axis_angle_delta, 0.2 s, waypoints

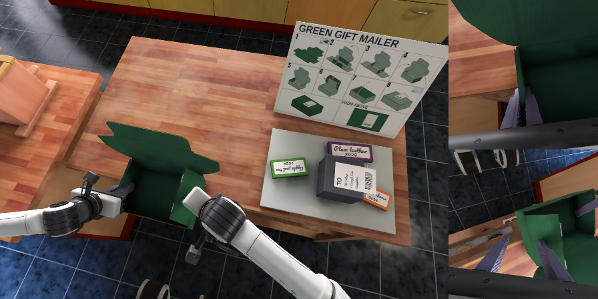R 476 -76 947, 14 33 -93, 40 85 36, 65. L 498 191 870, 50 0 -87, -1 -100 0, 9. Base. Camera 401 -195 1614, 36 14 -92, 23 -97 -5

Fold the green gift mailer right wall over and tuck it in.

right position: 0.2 1.5 -0.9; rotation: -0.66 -0.22 0.72 9.0; gripper: 6.9
left position: 0.0 -0.1 0.1; rotation: -0.67 -0.02 0.74 0.4; gripper: 0.6
base: 0.0 0.0 0.0
